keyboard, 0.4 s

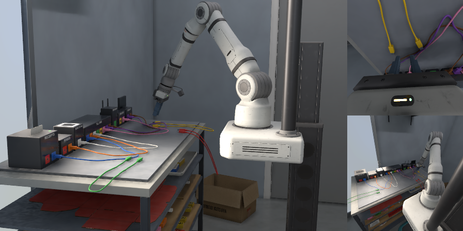R -87 359 2157, -34 94 9, -25 0 -97, 27. Base. Camera 434, 0 17 99, 100 0 0

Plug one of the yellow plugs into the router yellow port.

> f7
